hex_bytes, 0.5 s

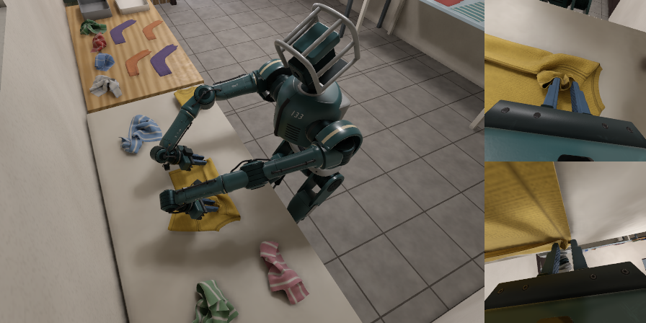R -167 994 830, 73 59 35, -43 0 90, 22. L -104 986 591, 64 69 32, 44 1 -90, 22. Base. Camera 1879, 1 77 64, 100 -1 0

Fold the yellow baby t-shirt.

80F8036967F39197FACCF80A80374E7FE702807CC6800800800
